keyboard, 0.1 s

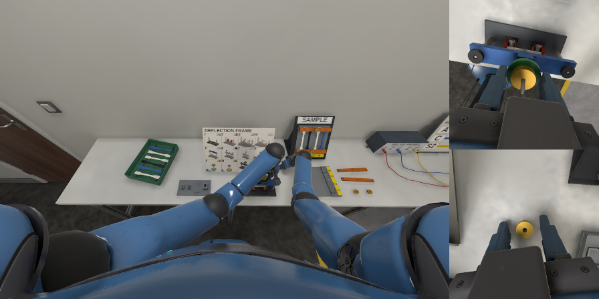R 396 879 500, -7 95 30, 97 0 25, 46. L 202 720 349, 0 100 -1, 100 0 0, 50. Base. Head 0 54. Camera 897, 0 81 59, 100 0 0

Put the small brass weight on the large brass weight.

R> x40
